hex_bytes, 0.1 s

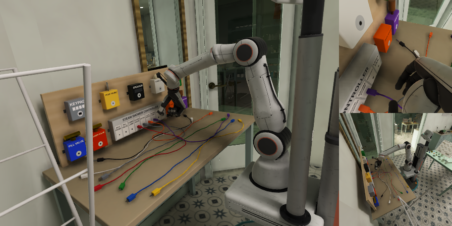R -71 399 1216, -57 82 1, 61 42 68, 16, tips 24 40 155, 25 93 157, 9 62 105, -14 57 93, -30 55 84. Base. Camera 485, -3 30 95, 99 10 0

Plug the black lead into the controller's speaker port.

7E48BF741789822826E18800800800800800800800800800800800800800800800800800800
